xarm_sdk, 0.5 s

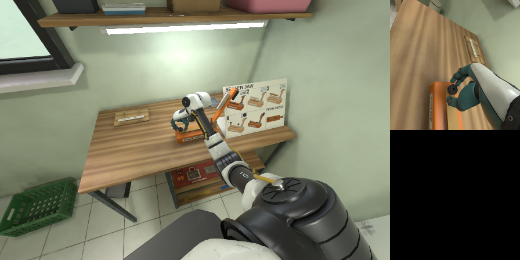R 560 -293 886, -1 -1 -100, 74 68 -1, 33, tips 15 23 125, 24 71 126, 6 71 125, -10 41 62, -22 40 56. Base. Head -34 45. Camera 76 -50 1449, 56 -39 -73, -56 -83 2
arm.set_servo_cartesian([560.3, -292.9, 885.5, -179.4, -0.1, 132.5])
arm.set_gripper_position(295)
arm.move_thumb(15.0, 22.5, 124.5)
arm.move_index(23.9, 71.1, 125.8)
arm.move_middle(5.9, 70.7, 125.3)
arm.move_ring(-10.3, 40.9, 62.2)
arm.move_little(-21.6, 39.5, 56.4)
base.move(0.0, 0.0, 0.0)
head.move(-34.1, 45.1)

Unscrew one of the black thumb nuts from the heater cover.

arm.set_servo_cartesian([560.5, -291.9, 885.5, -179.8, 0.0, 67.9])
arm.set_gripper_position(294)
arm.move_thumb(15.3, 22.5, 124.6)
arm.move_index(23.9, 70.9, 125.8)
arm.move_middle(5.9, 70.8, 125.2)
arm.move_ring(-10.3, 40.9, 64.2)
arm.move_little(-21.1, 39.9, 58.6)
head.move(-33.9, 45.1)
